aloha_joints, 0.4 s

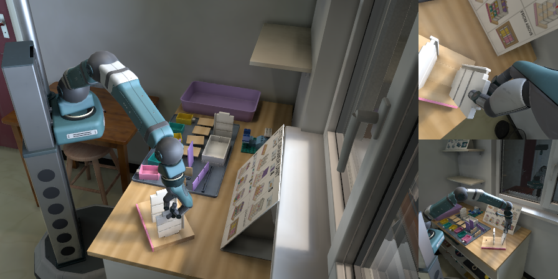R joints 71 51 66 54 -52, 250 -600 152, -52 6 -85, 79 -35 -51, 0, tips 41 44 119, 21 51 122, 5 40 64. Torso joints 606. Base. Camera 49 -1319 948, 34 75 -56, 92 -38 5
[1.237, 0.890, 1.144, 0.937, -0.909, 0.00, 0.041, 0.044, 0.119, 0.021, 0.051, 0.122, 0.005, 0.040, 0.064, 0.606, 0.000, 0.000, 0.000]

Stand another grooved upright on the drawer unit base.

[1.210, 0.725, 1.457, 0.633, -0.875, 0.00, 0.028, 0.049, 0.119, 0.021, 0.047, 0.120, 0.005, 0.040, 0.064, 0.606, 0.000, 0.000, 0.000]
